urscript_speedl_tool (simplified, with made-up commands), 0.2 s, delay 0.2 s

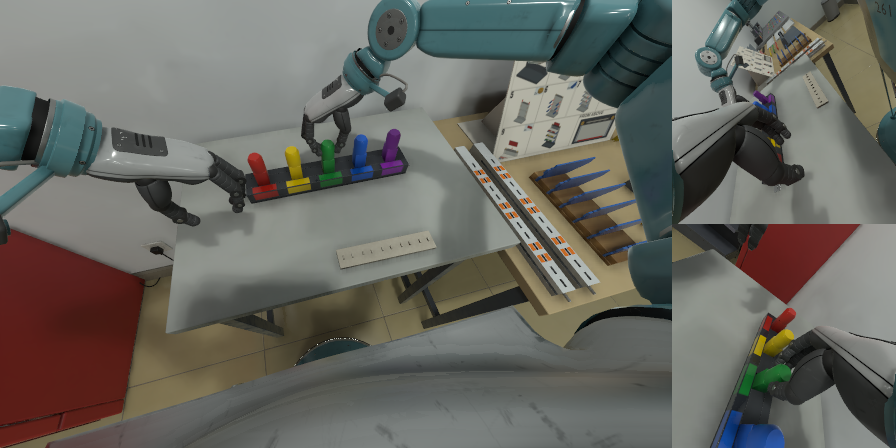R -18 331 377, 2 100 -1, -100 2 3, 21, tips 15 28 124, 24 65 125, 7 65 125. L -177 271 179, 0 100 0, -88 0 -48, 45, tips 15 -17 124, 23 -77 125, 6 -77 125. Base. Camera 424, 0 87 50, 100 0 0

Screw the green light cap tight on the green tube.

right: speedl(in_tool([0.005, 0.002, -0.001, 0.03, -0.01, 1.37]), a=5)
right: rq_move(237)
right: set_thumb([0.000, 0.000, 0.000])
right: set_index([0.000, 0.000, 0.000])
right: set_middle([0.000, 0.000, 0.000])
left: speedl(in_tool([0.000, 0.000, 0.000, 0.00, 0.00, 0.00]), a=5)
left: rq_move(135)
left: set_thumb([0.000, 0.000, 0.000])
left: set_index([0.000, 0.000, 0.000])
left: set_middle([0.000, 0.000, 0.000])
set_base([0.000, 0.000, 0.00])
